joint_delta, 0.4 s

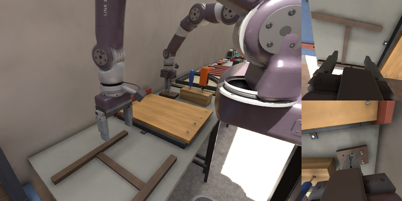R joints 13 62 14 66 0 38 -107, 544 -302 69, 0 0 -100, 100 7 0, 8. L joints 17 46 -5 129 1 10 -19, 376 284 134, 1 0 -100, -1 -100 0, 84. Torso joints 785. Base. Camera 59 528 406, 55 -72 -41, -80 -60 -1

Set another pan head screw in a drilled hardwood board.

R446343573677492409565492 L500500500500499500501500 B500500500
